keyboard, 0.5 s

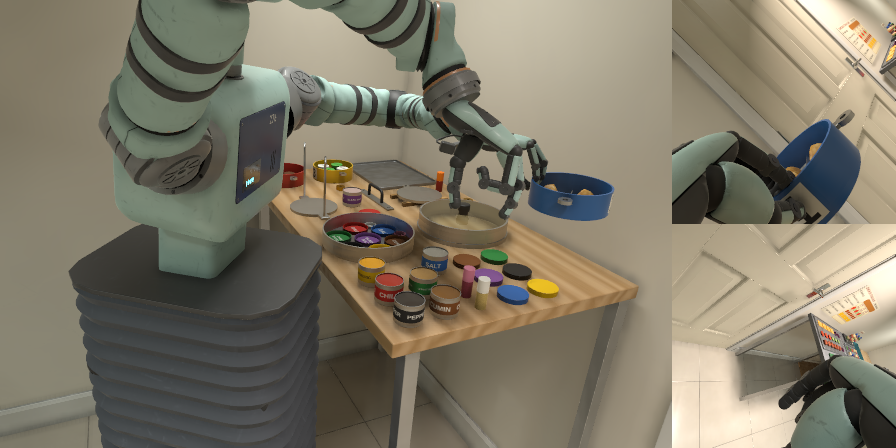R 172 197 545, -11 98 -18, 86 0 -50, 28, tips 12 11 105, 12 67 105, 6 36 62. L 358 270 869, 46 86 -23, -80 51 30, 0, tips 12 -34 104, 19 -45 106, 5 -47 105. Base. Camera 503, 1 38 92, 100 -3 0

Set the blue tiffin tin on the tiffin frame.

R> s1 L> d1 s1 B -16 2 3.4
